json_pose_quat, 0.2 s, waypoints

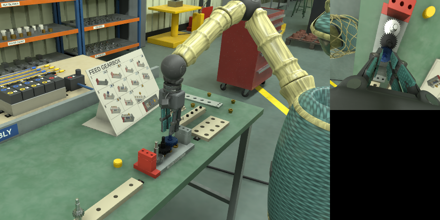R 572 -42 950, 0 0 -100, 95 -32 0, 22. Base. Camera 305 977 1527, 25 -87 -44, -95 -29 4
{"arm": {"position": [0.572, -0.042, 0.950], "rotation": [0.000, -0.814, -0.581, 0.001], "gripper": 0.022}, "base": [0.000, 0.000, 0.000]}

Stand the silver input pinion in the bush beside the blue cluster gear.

{"arm": {"position": [0.583, -0.009, 0.974], "rotation": [0.000, -0.814, -0.581, 0.002], "gripper": 0.034}}
